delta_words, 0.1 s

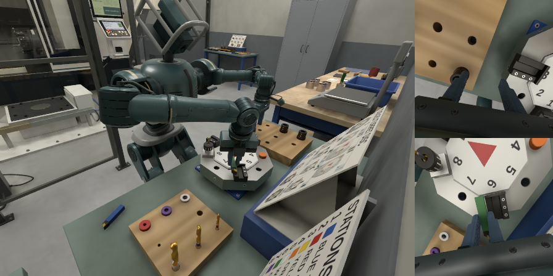R 106 396 512, -1 97 23, 100 1 0, 15. L 258 407 823, 0 100 0, -62 0 -79, 60. Base. Camera 1350, 2 51 86, 100 -4 0

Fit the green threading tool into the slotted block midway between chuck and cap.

R right 22 near 8 tipright 1 close 15 L right 53 down 3 away 29 ccw 2 B500500500
